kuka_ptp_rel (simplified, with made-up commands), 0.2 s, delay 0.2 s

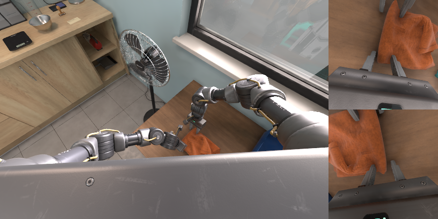R joints 60 17 -119 64 -55 1 11, 408 -218 20, -27 -1 -96, 73 65 -21, 43. L joints 29 2 -88 73 -26 -42 72, 320 -125 21, 13 -43 -89, -73 -65 21, 42. Torso joints 937. Base. Camera 115 -4 855, 48 -3 -88, -6 -100 0

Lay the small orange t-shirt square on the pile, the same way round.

R: PTP_REL {A1 -0.01, A2 0.30, A3 0.07, A4 0.53, A5 0.14, A6 -0.40, A7 0.13}
R: GRIP(38.6)
L: PTP_REL {A1 -0.10, A2 0.01, A3 -0.08, A4 0.34, A5 0.17, A6 -0.38, A7 0.00}
L: GRIP(38.4)
